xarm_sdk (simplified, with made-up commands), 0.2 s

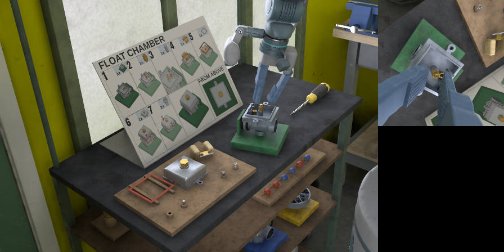R 511 -260 135, 19 12 -98, 84 50 22, 20. Base. Camera 19 759 745, 50 -69 -52, -83 -55 -7
arm.set_servo_cartesian([510.9, -260.1, 135.1, 167.3, -0.3, 120.6])
arm.set_gripper_position(187)
base.move(0.0, 0.0, 0.0)

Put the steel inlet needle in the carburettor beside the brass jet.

arm.set_servo_cartesian([512.5, -235.9, 139.9, 164.9, -5.3, 117.4])
arm.set_gripper_position(140)
